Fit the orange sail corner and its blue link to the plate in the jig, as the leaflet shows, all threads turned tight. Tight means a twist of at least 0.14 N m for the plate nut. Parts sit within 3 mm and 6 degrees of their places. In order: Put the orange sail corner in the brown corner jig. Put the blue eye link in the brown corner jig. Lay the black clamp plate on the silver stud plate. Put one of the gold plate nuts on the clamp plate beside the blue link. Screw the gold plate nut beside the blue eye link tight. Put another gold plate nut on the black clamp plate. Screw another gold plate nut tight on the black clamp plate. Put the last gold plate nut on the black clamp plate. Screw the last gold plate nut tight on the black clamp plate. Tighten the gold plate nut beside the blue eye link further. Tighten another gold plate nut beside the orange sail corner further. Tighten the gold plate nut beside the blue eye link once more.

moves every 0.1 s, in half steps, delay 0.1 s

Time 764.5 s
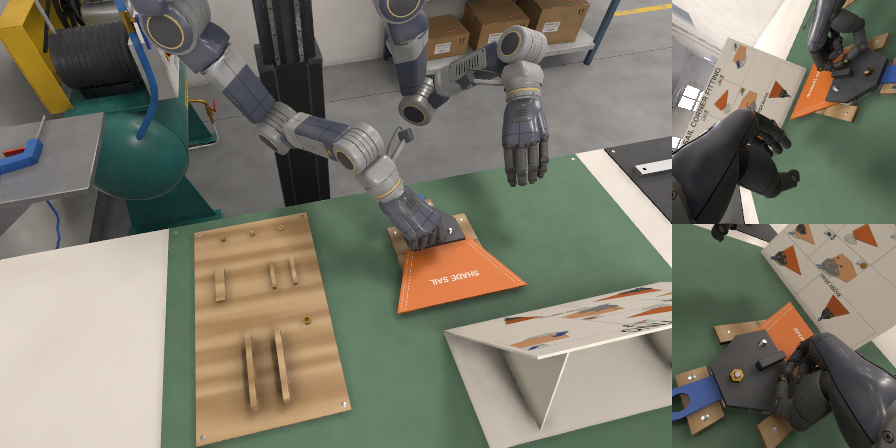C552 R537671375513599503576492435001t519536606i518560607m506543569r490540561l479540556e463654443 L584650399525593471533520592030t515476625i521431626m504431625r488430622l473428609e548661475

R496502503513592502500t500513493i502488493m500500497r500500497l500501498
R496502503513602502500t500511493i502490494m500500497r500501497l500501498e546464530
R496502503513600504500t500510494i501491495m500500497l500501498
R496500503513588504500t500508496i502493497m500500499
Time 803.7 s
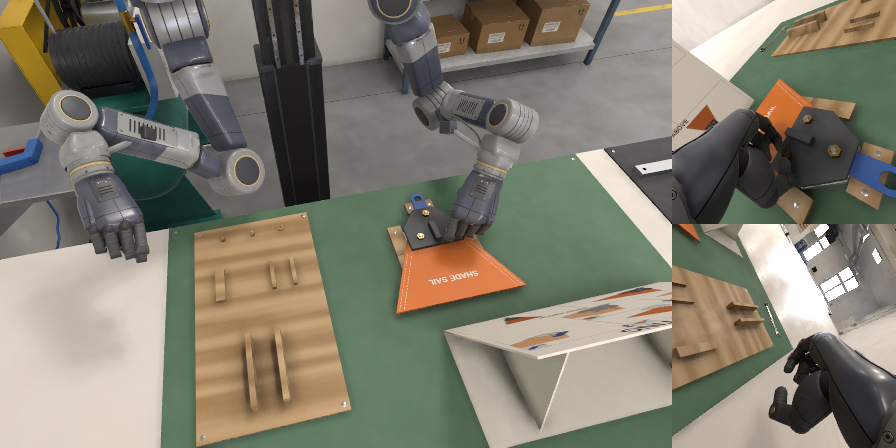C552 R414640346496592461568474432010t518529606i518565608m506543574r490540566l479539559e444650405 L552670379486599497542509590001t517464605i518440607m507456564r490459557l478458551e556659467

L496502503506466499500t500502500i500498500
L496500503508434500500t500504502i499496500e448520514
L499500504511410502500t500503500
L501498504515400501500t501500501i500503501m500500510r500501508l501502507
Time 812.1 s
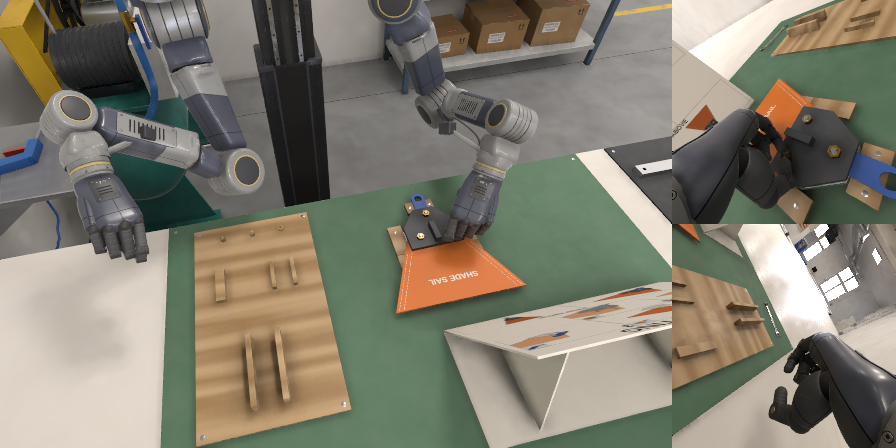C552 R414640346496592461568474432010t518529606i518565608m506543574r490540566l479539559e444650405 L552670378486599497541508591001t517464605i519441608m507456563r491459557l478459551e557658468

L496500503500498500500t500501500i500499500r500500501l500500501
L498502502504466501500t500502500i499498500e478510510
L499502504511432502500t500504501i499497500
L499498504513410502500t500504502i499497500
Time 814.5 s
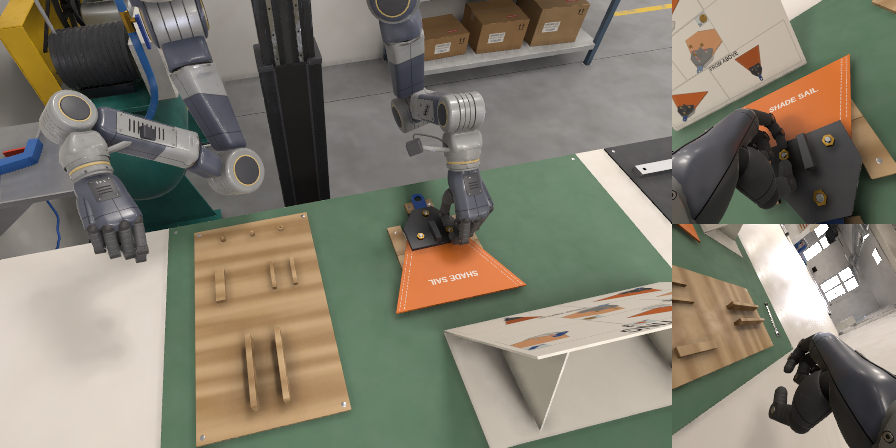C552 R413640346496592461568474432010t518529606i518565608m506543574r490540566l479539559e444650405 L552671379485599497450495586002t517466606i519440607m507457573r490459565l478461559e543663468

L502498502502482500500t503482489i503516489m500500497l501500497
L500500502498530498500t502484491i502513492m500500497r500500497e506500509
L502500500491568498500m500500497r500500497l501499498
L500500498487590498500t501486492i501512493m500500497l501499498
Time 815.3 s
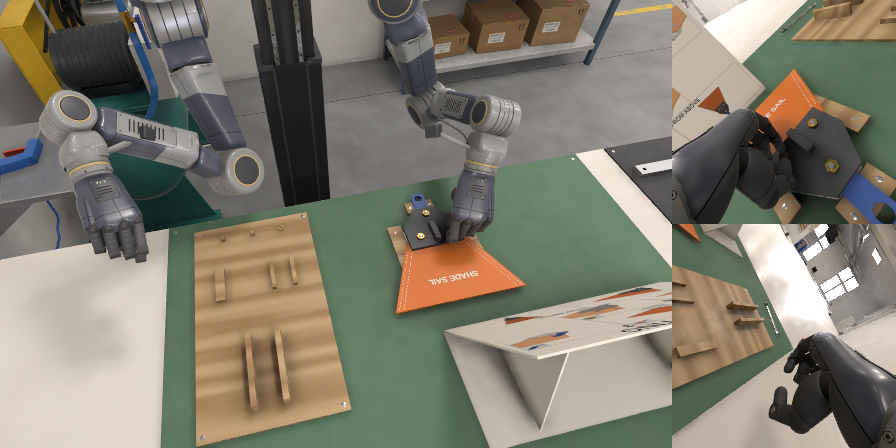C552 R413640346496592461568474432010t518529606i518565608m506543574r490540566l479539559e444650405 L552670379486599498527506596001t518465606i518441607m507457566r490460559l479460553e552660470

L500502502498514500500t498500500i503500500l500500501
L499502504504470501500t498502500i502498500
L499502504511432502500t499504501i501496500
L499500504513410502500t499503501
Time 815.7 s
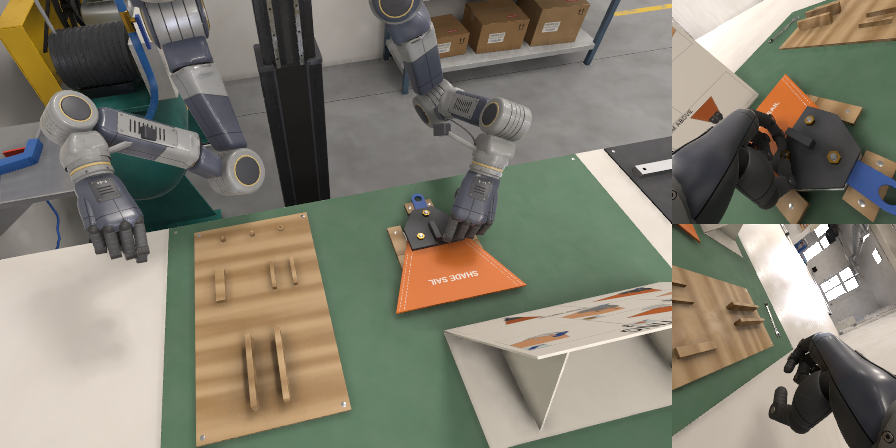C552 R414640346496592461568474432010t518529606i518565608m506543574r490540566l479539559e444650405 L552671379486599498517505598003t516466606i522439607m507457568r490460560l478460554e552660470

L499498504515400501500t501498501i498499501m499500506r500500506l500501505
L499498504513402502500t502493497i497506498m500500505r500500505
L499498504511414502500t501497500i496502501m500500505r500500505e497502482
L498498502506446501500t502496497i499504498r499500501
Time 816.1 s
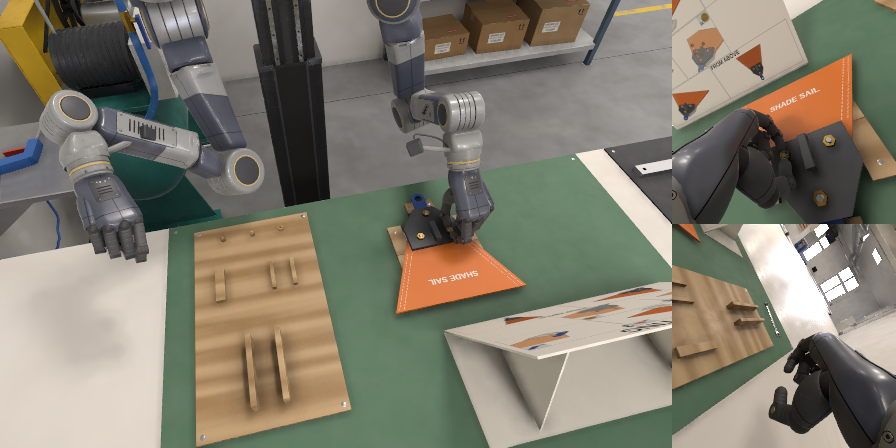C552 R414640346496592461568474432010t518529606i518565608m506543574r490540566l479539559e444650405 L552671379485599497449495586001t517465606i519440607m506457573r491460565l478461559e543663468

L500500500502484500500t502489494i502509495m500500498r499499498l501500498
L500500500498530498500t503484490i503514491m500500497r500500497
L502500500491568498500t502485492i502512493m500500497r500500497
L500500498487592496500i501513493m500500497r500500497l501499497
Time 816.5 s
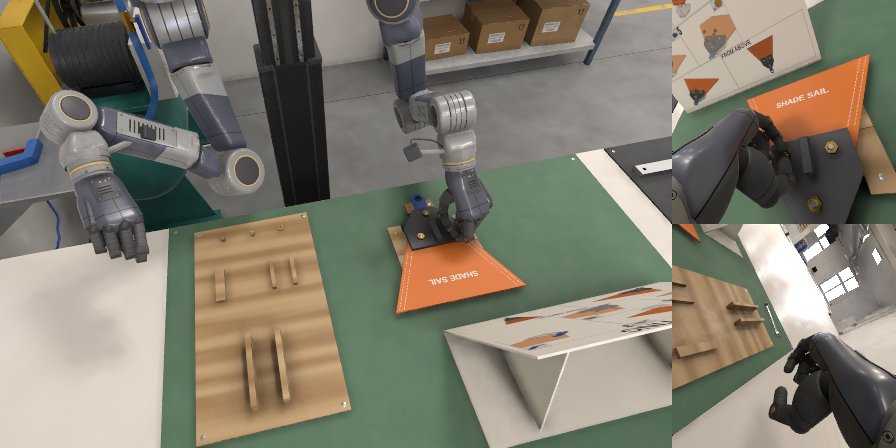C552 R414640346496592461568474432010t518529606i518565608m506543574r490540566l479539559e444650405 L552671379486599497456496590000t518464605i520440607m507457571r490460563l479461557e544663468

L500500498485602497500t501487494i501512494m500500497r500500497e556482508
L500500498485600497500t501488494i502511494m500500497
L500500498487586498500t501492496i502508496l500500499
L498500498492552500500t500497499i501503499m500500501r500500501l500500501
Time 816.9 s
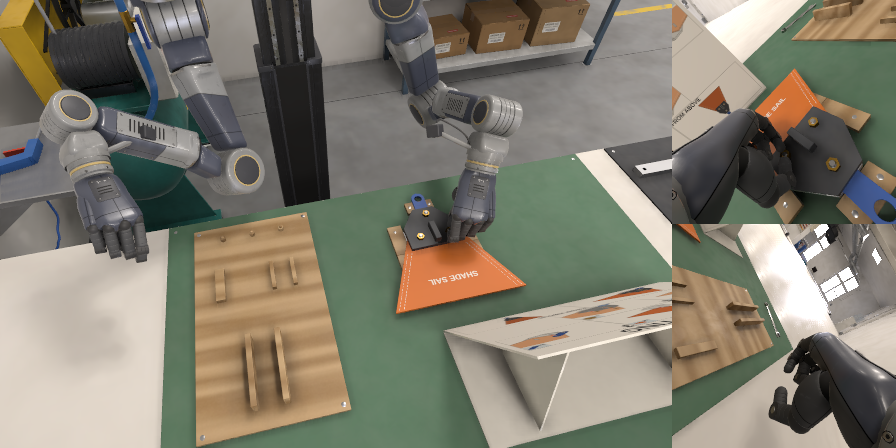C552 R414640346496592461568474432010t518529606i518565608m506543574r490540566l479539559e444650405 L552670379486599498534507594000t518464605i518440608m507457567r490460560l479460555e557658469

L498500500498514498500t500501500i500499500m500500502
L498502502504470499500t499503501i499498500
L498502502511432502500t500504500i499496499
L497500505513410504500
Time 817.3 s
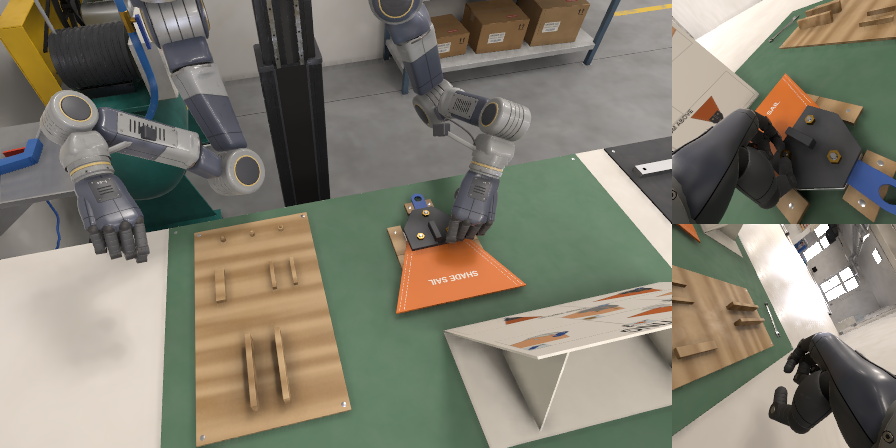C552 R414640346496592461568474432010t518529606i518565608m506543574r490540566l479539559e444650405 L552671379486599498517505598004t518466606i518438608m507457569r490460562l479460556e552660470

L499498504513402502500t500499500i501503500m500500505r500500504l500501504
L499498504513404502500t500493498i501507498m500500504r500500503l500501503e469508490
L499498504513414502500t499498501i500502501m500499504r500500504l500501503
L500498502508446500500t500497499i500502499r500500501
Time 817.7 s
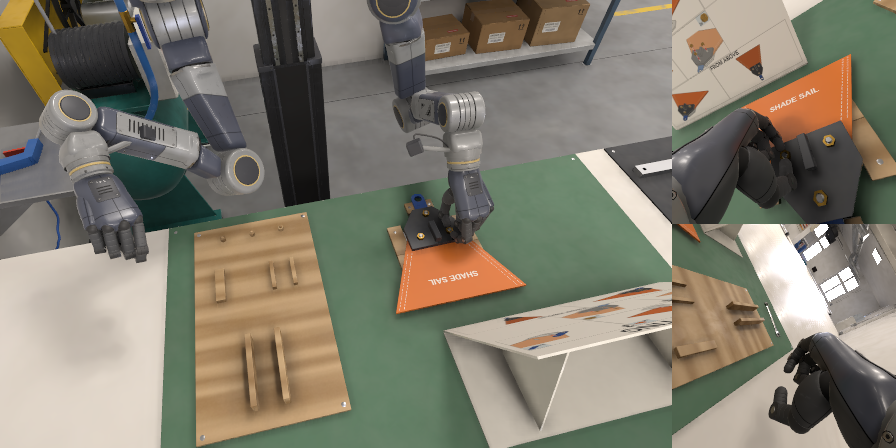C552 R413640346496592461568474432010t518529606i518565608m506543574r490540566l479539559e444650405 L552671379485599497449495586001t517465606i518441607m507457573r490460565l479461559e544663468

L500500502502484500500t502490495i502508495m500500498r500500498l500500498
L500502500496530499500t502486492i503512492m500500497l501500497
L500500500491568498500t502488494i502510495r500500497
L500500498487592496500t501487493i501512494m500500497r500500497l501499497e527492515
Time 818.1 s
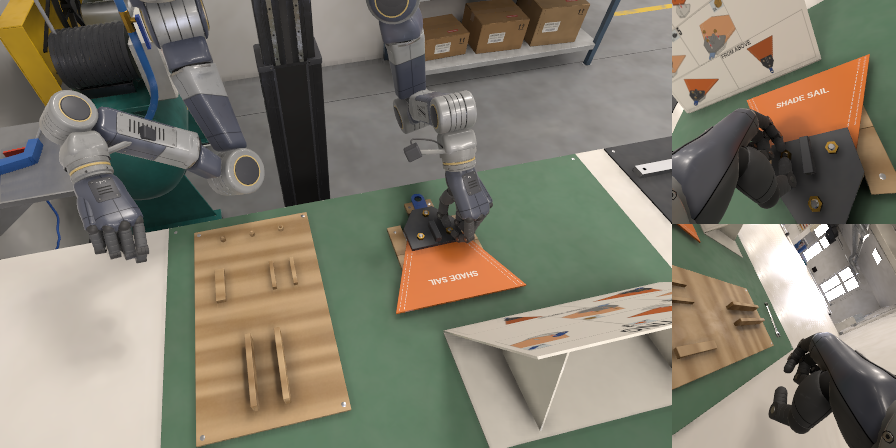C552 R414640346496592461568474432010t518529606i518565608m506543574r490540566l479539559e444650405 L552671379486599497456496590001t518464605i520441607m507456571r490460563l479461557e543663468

L498500498485602497500m500500497r500500497
L498500498485598497500t501489494i501511494m500500497r500500497l500499498
L498500498487586498500t501492496i502508496
L498500500492554500500t500497499i500503499m500500501r500500501
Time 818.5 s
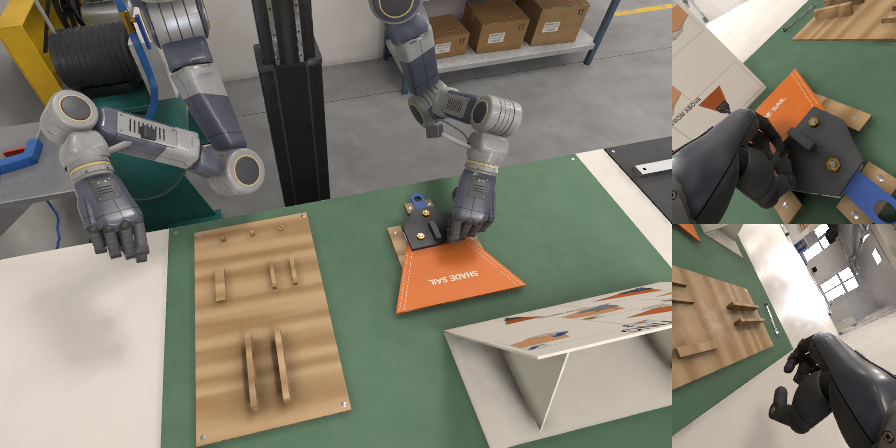C552 R414640346496592461568474432010t518529606i518565608m506543574r490540566l479539559e444650405 L552671379486599498534507594001t518464605i518440608m507456568r490460560l479460554e557658470

L498500500498514498500t500501500i500499500m500500502l500501501
L498502502504470499500t500503501i500498500
L499502504511432502500t500504500i500496499
L499500504513410504500e434524508
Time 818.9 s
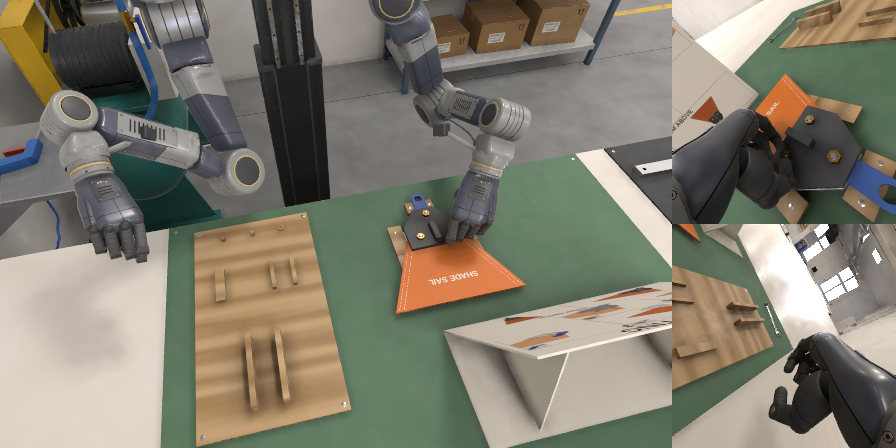C552 R414640346496592461568474432010t518529606i518565608m506543574r490540566l479539559e444650405 L552671379486599498526506596003t518466606i518439608m507456570r491460561l479461555e556659470

L499498504513400502500t500498500i499500500m499500505r500500505l500500505
L501498504513402502500t500493498i501506498m500500503r500500504l500500504
L501498504513414502500t499498501i500502501m500500504r499500504l500500504
L500498502508446500500t500498499i500502499m500500501l500500501
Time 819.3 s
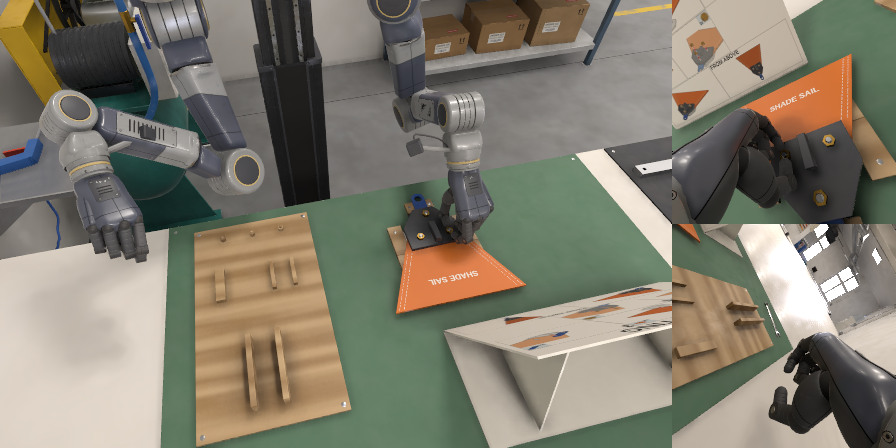C552 R414640346496592461568474432010t518529606i518565608m506543574r490540566l479539559e444650405 L552671379485599497455496589002t518465606i518440606m506457573r491460565l478461559e543663470

L500500500502484500500t501490495i501508496m500500498r500499498l501500498
L500500500496530499500t503483490i503515491r500500497
L500500500491568498500i503513492m500500497e508498519
L500500498487592496500t502483490i503514492m500500497r500500497l501500497
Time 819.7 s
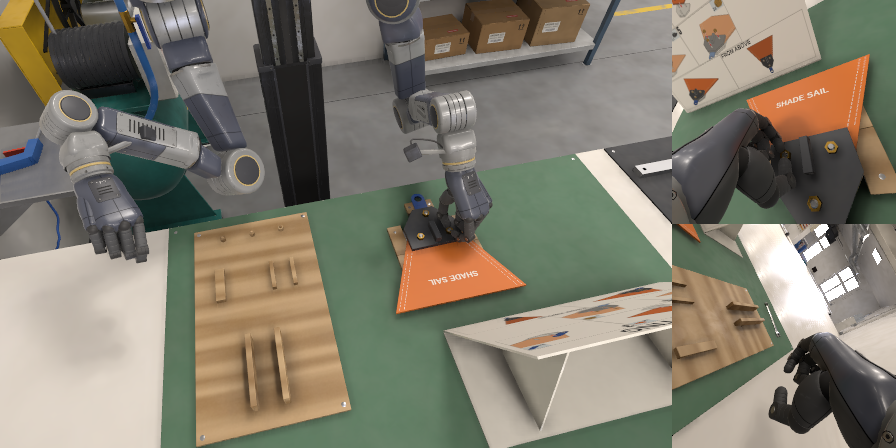C552 R414640346496592461568474432010t518529606i518565608m506543574r490540566l479539559e444650405 L552671379485599497456496590001t517464606i519441606m506457572r490460564l479461557e543663468

L500500498485602497500t502485492i503513493m500500497r500500497
L500500498485598497500t502487493i503512494m500500497
L498500498487586498500t502488494i501511494m500500497r500500497l500500498
L494500499492552500500t502490495i495510494m500500497l500500498
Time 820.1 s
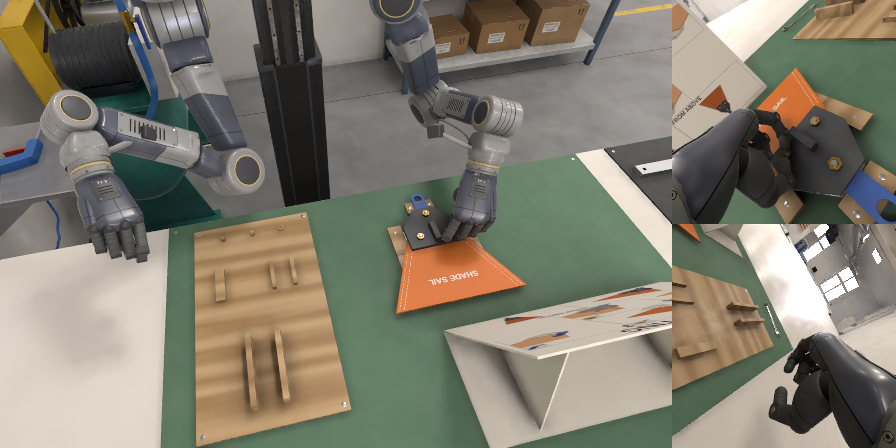C552 R414640346496592461568474432010t518529606i518565608m506543574r490540566l479539559e444650405 L553671379486599497527506596000t517463605i525441607m507457568r490460561l479461555e554660470

L496500501498518498500t502491496i497509495m500500497r500499497l500500498
Lt502492496i499508495m500500497l500499498
L498500502500500500500t502493496i500507496m500499498
Lt502494497m500499498r500499499
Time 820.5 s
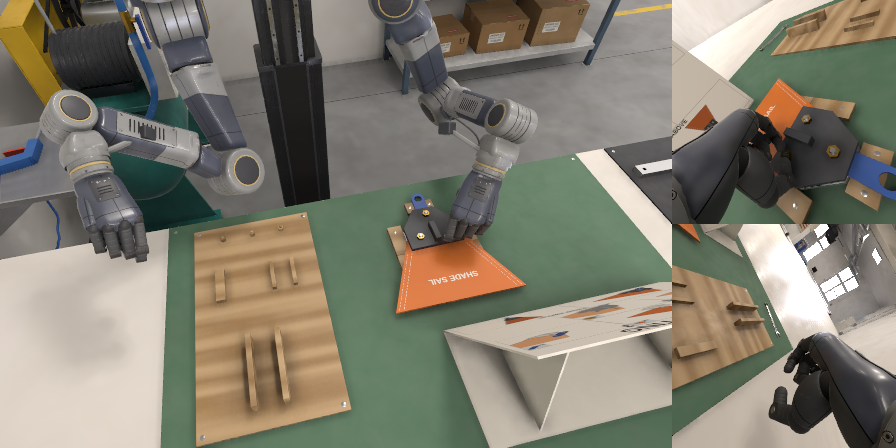C552 R414640346496592461568474432010t518529606i518565608m506543574r490540566l479539559e444650405 L552670379486599497541508591000t517464606i518440607m507456564r490459558l479460552e559657469

Li501506497m500499499l500499499
Lt501496498i501504498
Lt500498499i500501499
L498502502502496500500t500501500i500499500m500501501r500501500l500501501e505498503
L498502502506468501500t500502500i500498500
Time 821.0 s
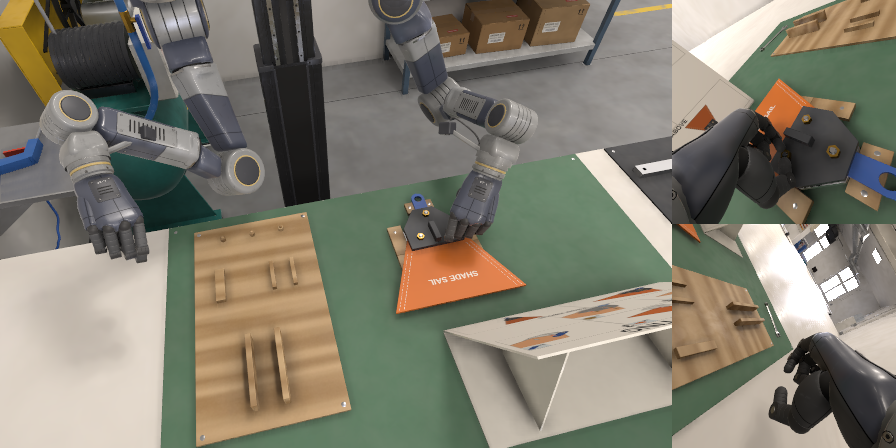C552 R414640346496592461568474432010t518529606i518565608m506543574r490540566l479539559e444650405 L552670378486599497541508591001t517464606i518440607m507455563r490459557l478459551e559657469

L498502502508434500500t500504501i499496501
L499500504511410502500
L499498504515400501500t500499501i500503501m500500510r500500509l501501508
L499498504515402501500t501493498i501506498m500500509r500500508l501501507
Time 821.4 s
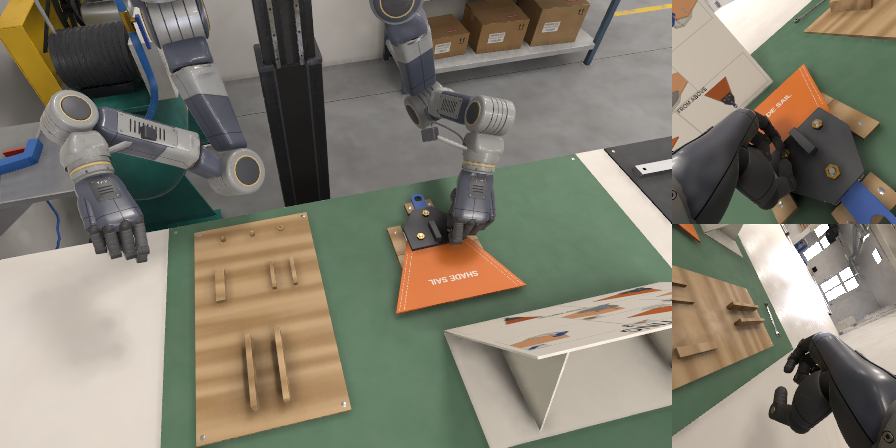C552 R414640346496592461568474432010t518529606i518565608m506543574r490540566l479539559e444650405 L552671379485599497499502600005t517467606i518437608m507456564r491460557l478460552e549661471

L501498504510414500500t502485493i503513493m500500505r499499504l501500503
L500498502506446501500t503480488i504516489m500500497r499500497l501499498
L500498500502484500500t503483490i503514491m500500497r500500497e515496493
L502498500496530499500t503484491i502513493m500500497r500500497l501500498
